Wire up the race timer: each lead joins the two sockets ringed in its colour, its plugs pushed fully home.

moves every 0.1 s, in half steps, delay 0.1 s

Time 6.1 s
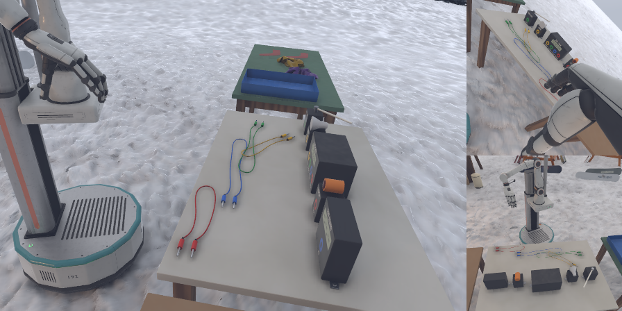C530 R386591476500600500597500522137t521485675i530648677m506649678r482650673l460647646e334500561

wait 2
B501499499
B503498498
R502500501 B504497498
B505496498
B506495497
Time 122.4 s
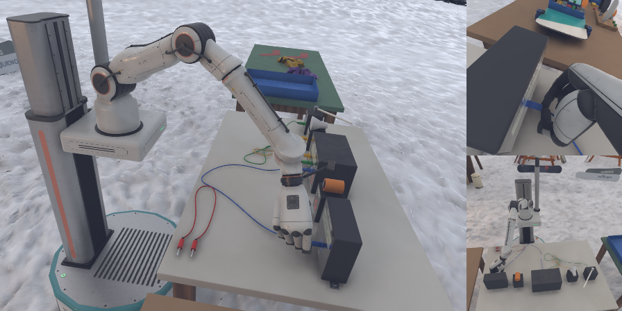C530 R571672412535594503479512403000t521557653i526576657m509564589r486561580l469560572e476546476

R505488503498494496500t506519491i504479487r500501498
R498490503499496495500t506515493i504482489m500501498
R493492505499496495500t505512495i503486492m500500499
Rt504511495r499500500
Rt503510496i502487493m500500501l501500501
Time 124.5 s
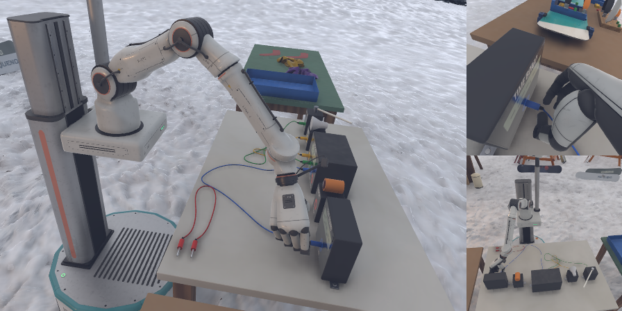C530 R569671412539592504482511402009t525545654i525589656m509563600r486558588l469556580e474543476

R497494501m500500503r500500503l501500502
R495480501m500500503r500500503l501500502
R487464502m500500503l501500502
R467450504r500499502l500499502
R441446510500502500500t500498500i500501499m500499501
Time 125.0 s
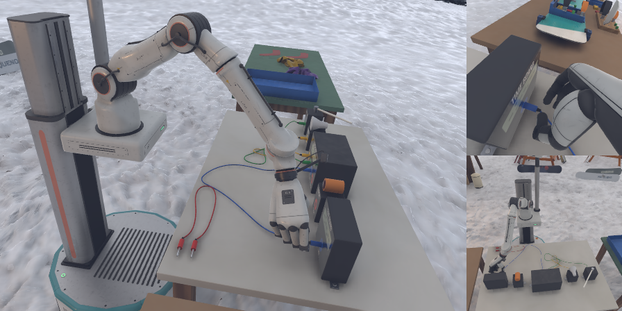C530 R568666412539592503482511402010t525545655i525589657m509563605r486558593l470556584e472540477

R412456516501510503500l501499501
R396472521500520504500
R400488521499534506500i500501500
R410496520499548509500
R416502521501556510500
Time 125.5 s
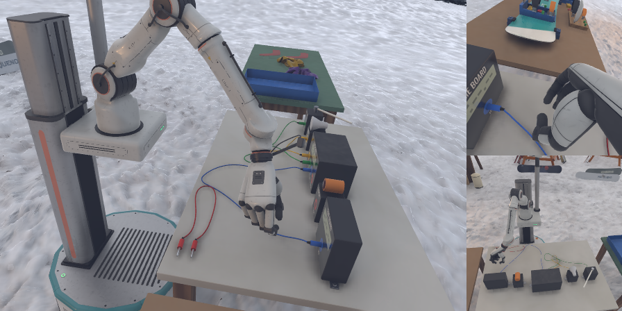C530 R541658416536593493458509410012t524543655i525590656m509562605r486557594l470555585e460524483

R421504521503556511500
R420508519503556511500
R423508518503554511500
R421508517505556512500
R421508517506556510500
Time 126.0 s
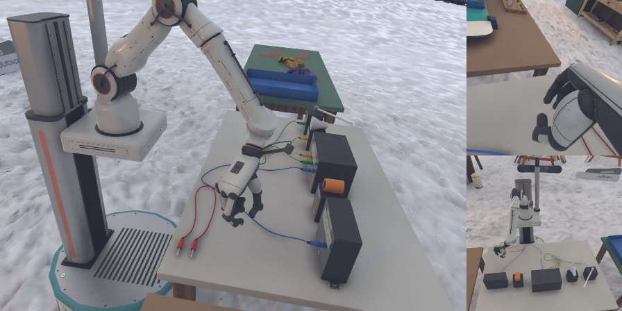C530 R521659420522596481421506439013t524543655i525591656m509562605r486557594l470555585e461524485

R422510515507556508500
R422512515508556509500
R424516512509554508500
R426520508508552507500
R429526503506546506500
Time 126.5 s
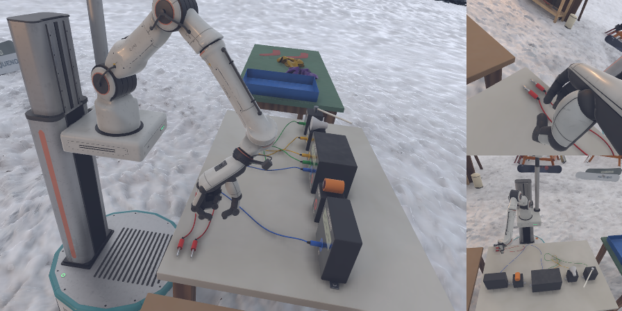C530 R499662423505598479401502486013t524543655i525591656m509562605r486557594l470555585e462527480

R436530500507534504500
R451534493505520503500
R469534487502508501500
R484522491
hold
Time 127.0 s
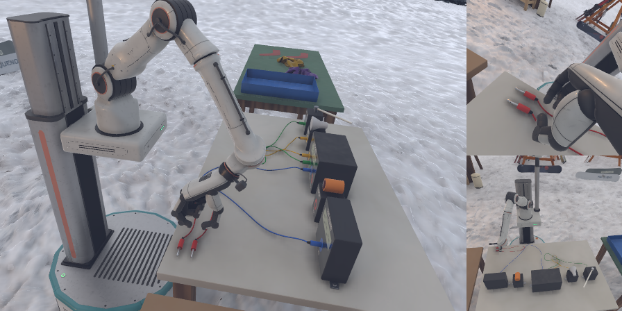C530 R486671421498598483400500509013t524543655i525591656m509562605r486557594l470555585e462532472

R499498502500500500500
hold
R498500499t500503500i500498500
R498504487t500505500i500495500
R496510475
R495514465500502500500t500501499i500499499l500500499
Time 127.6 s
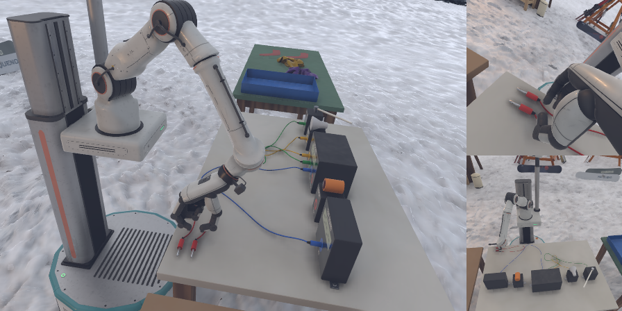C530 R486672419498598483400500509008t524546655i525588656m509562605r486557594l470555585e463533471

R498518464t500503499i500497499m500500497r500500497l500501497
R499522478t500497500i500500501m499500501r500500501l500501500
R501524494t500500499i500497500m499500500r500500499l501500500
R504516500t500500501i500500501m500500502r500500502l500500502
R507508500t500503500i500498499r500501500l501500500
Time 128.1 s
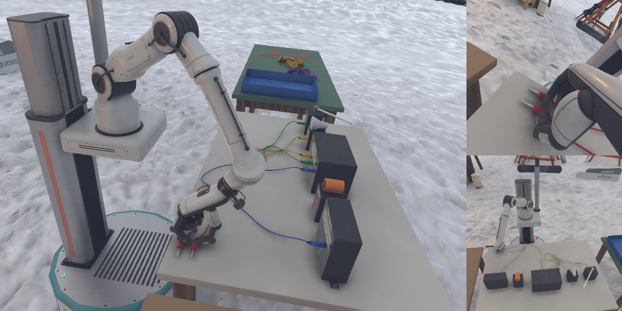C530 R486678413498599483400500510006t524546654i525586656m509561604r486557593l470556584e464539466

R509502501t500501501i500500501r500500501l500500501
R512502500i499500500
R512502500i500501500
R512504500
R509506501
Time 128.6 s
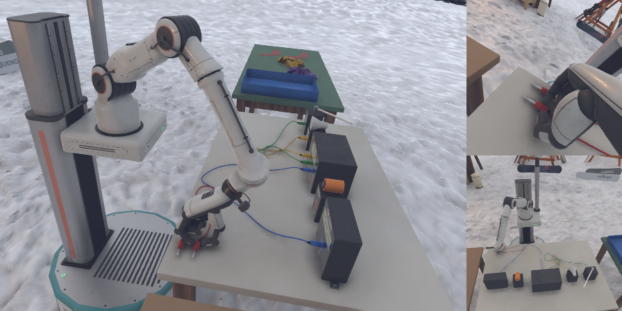C530 R489680413498598483400500510005t525548655i525586657m509561605r486557594l470556585e466541466

R504506500i500499500
R500504500
R497504501
R496504502
hold
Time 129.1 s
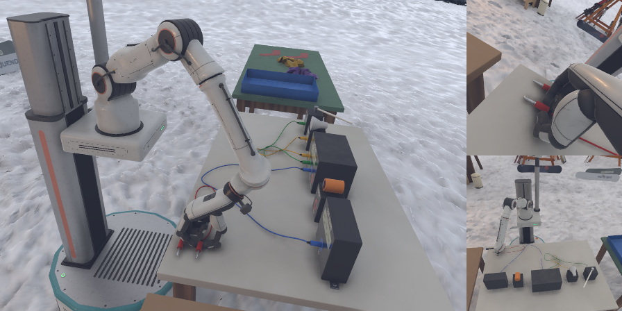C530 R491681413498598483400500510005t525548654i525585657m509562605r486557594l470556585e467543465

hold
hold
Ri500499500
Rt499504500i500495500
hold
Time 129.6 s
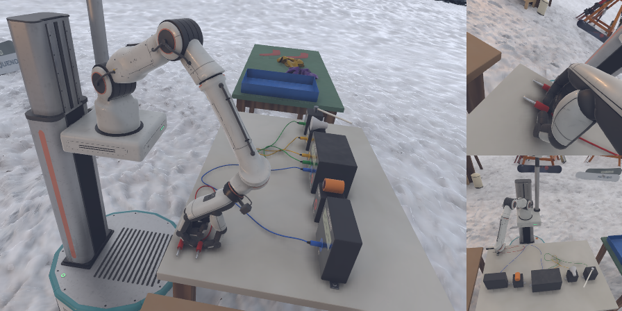C530 R490681413498598483400500510004t525548654i525585656m509562605r486557594l470556585e467543465

R497502501i501495500
R497504501t500501499i500498499r500500499l501500499
Rt501505497i501494496m500500496r500500496l501501497
Rt502510496i502490495m500499495l501501496
Rt502510496r500500496l501501496
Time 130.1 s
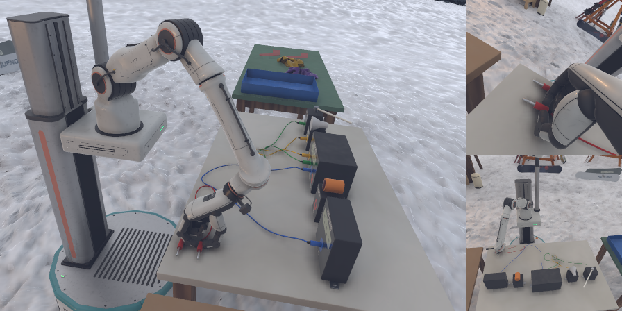C530 R490682413498598483400500510000t524551653i526581655m509562603r486557592l470556583e467543465

Rt502510496i502490496m500500495r500500496l501501496
R497500501m500500495r500500496
Rt501511496r500501496l500501497
Rm500500496r500501496l500500497
R499490502m500500496r500501496l500501497
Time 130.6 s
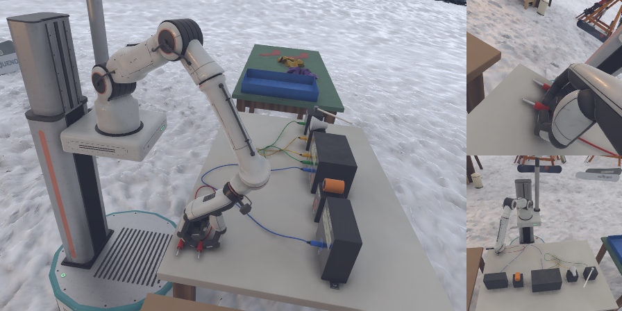C530 R490682413498598483400500510000t524551653i526581656m509561596r486557586l470558577e467543465

R499474502
R503452506t502510496m500501497r499501497l500501497
R512434511t502506498i501494497m500501497r499501497l500501497
R530424524500488500500m500502498r499502498
R547424539501474498500t502507497i501493496m500502498r500502498
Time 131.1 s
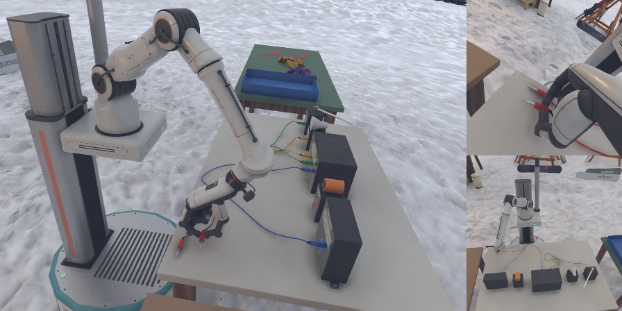C530 R494668416499598483400501506000t525551654i526581656m509562590r486559580l469559572e464535470

R560438553501462498500t501509496i501492496r500502499
R567456557499452497500t501510495i501491495r500502499
R572476560499448497500t502511495i502490495
R574488561502446497500
R574498561502446497500i502489495
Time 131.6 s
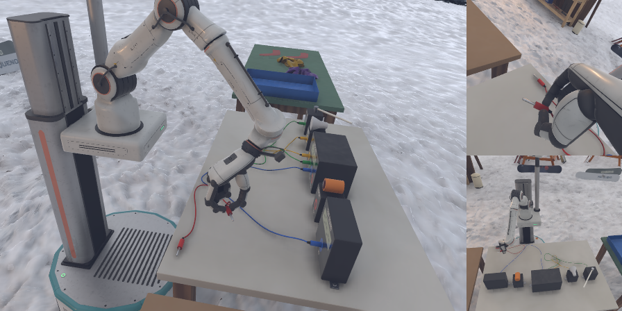C530 R511658430508598485406503467000t525551654i526581656m509564589r486561579l469559572e463527483

R575502559503448495500
R576506560503448495500
R576510557503446495500
R577514556503446495500
R578514552503448495500
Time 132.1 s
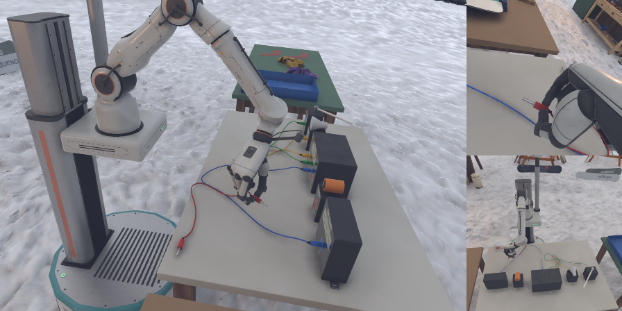C530 R533660447516598494434506425000t525551654i526581656m509564589r486561579l469559572e465525494

R580520546505448496500
R578524540504450498500
R573530533504460498500
R569532524503470495500
R558534512502482497500
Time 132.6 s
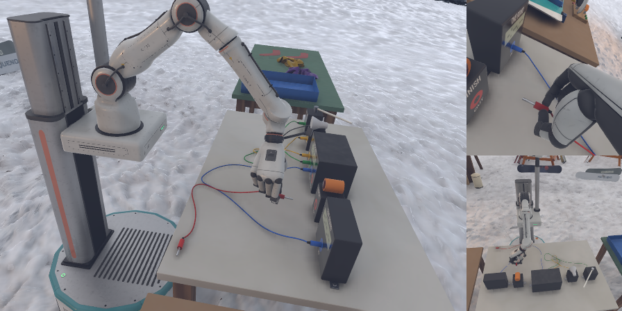C530 R554667459518598504472509404000t525551654i526581656m509564589r486561579l469559572e471530499

R542530503
R524520498
R508506498
Ri502490495
Rt501507498i501493497
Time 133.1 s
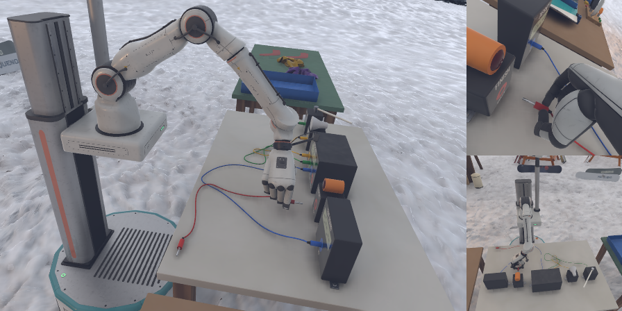C530 R562673461518598506477510403000t525551654i526581656m509564589r486561579l469559572e477537499

R498498499501500498500t501505499i501496498
hold
R501498498500498500500
R511496497500492500500
R521496496498488499500
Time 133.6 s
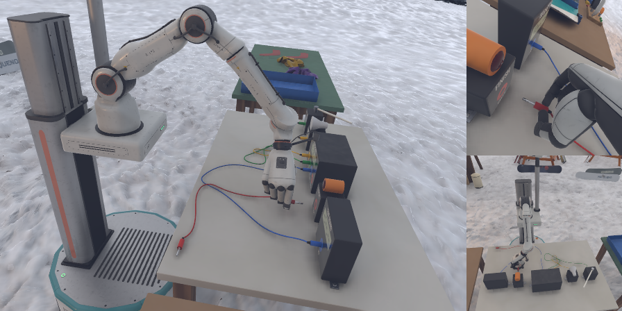C530 R563672461519598506479510403001t525551655i526581657m509564589r486561579l469559572e477537499

R526496494
R527498497501498498500
R525498496
R521498496t501506497i501494497
R518496497t501505498i500495498
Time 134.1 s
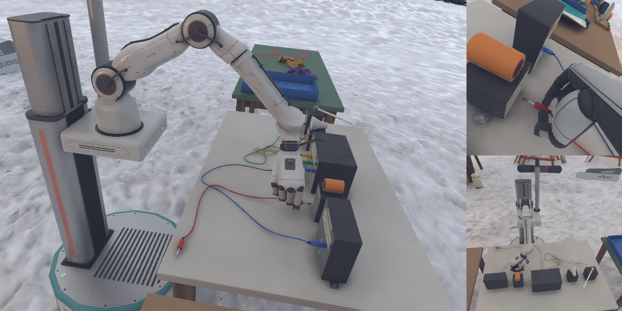C530 R570672460519598507483510402001t525551655i526581657m509564589r486561579l469559572e479540499

R514498496
R511498497i501495498
R508498498
R505498499
R505498499
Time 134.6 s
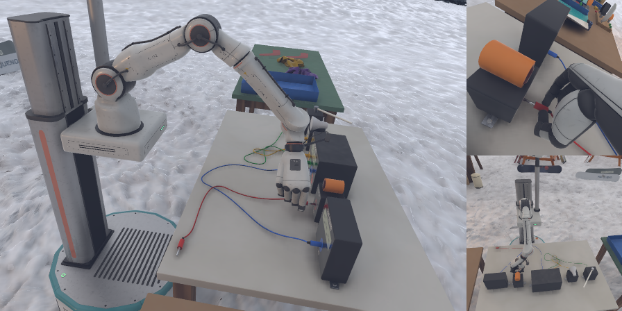C530 R574672459519598507484510402001t525551655i526581657m509564589r486561579l469559572e481543498

R503498499
R503500499
hold
hold
hold
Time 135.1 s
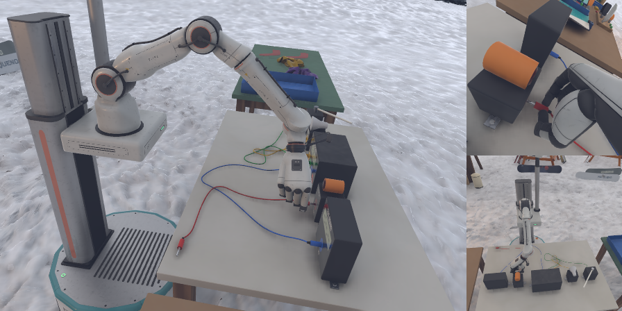C530 R575672459519598507484510402001t525551655i526581657m509564589r486561579l469559572e481544498

hold
hold
R497496498
hold
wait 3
R502496501
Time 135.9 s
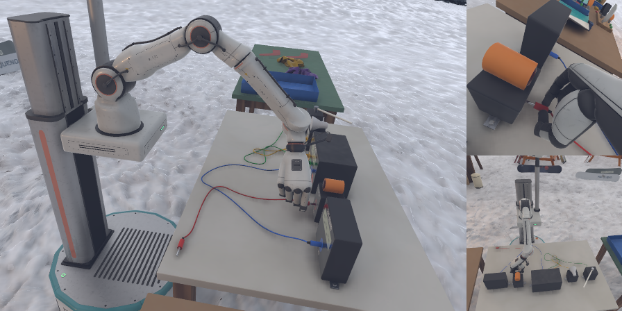C530 R575672459519598507484510402001t525551655i526581657m509564589r486561579l469559572e481544498

R504494500
R506494501
R505498499
R505502496t502506497i501494497
R503506495t502507497i501493497
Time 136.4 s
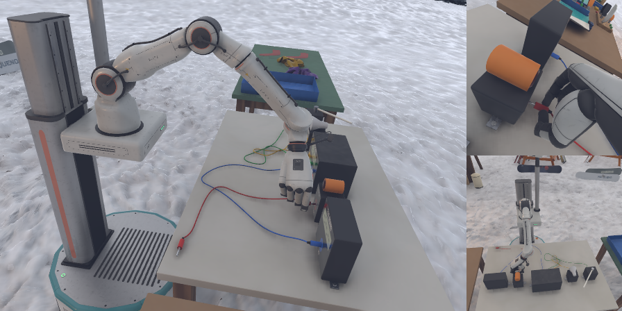C530 R576672459519598507483510402001t524551655i526581657m509564589r486561579l469559572e482545498

R502504497t502509496i501492496
R502500497t503510496i502491496
R503498499t503511495i502490495
R503496499t504512495
hold
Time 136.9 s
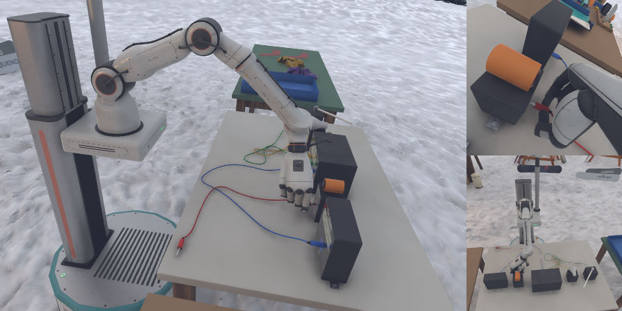C530 R576672458519598507483510402000t524551654i526580656m509564589r486561579l469559572e482545498

R503496499
hold
hold
hold
R504498498t502518491i503483490m500500501r500500501l500500501
R511498497t504528485i505474483m500500502
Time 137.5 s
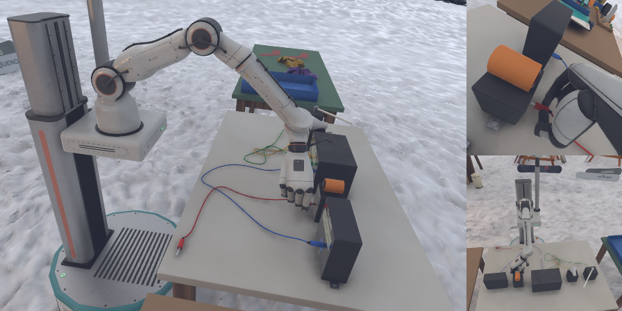C530 R577672458519598507483510402000t524551654i526580656m509564589r486561579l469559572e482545498

R515496497t505530483i506473481m500500501
R518496497t506530483i507472481r499500499
R522496494i506472481m500500499
R524496495l501500499
R528496495
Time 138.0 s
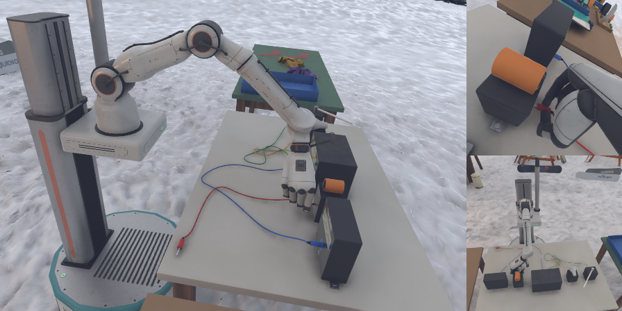C530 R578672458519598507482510402000t520553653i526580656m509564590r485561580l468559573e483547498

R528494495
R525494496500498500500
R520494498498500499500
R518494497
R515494497
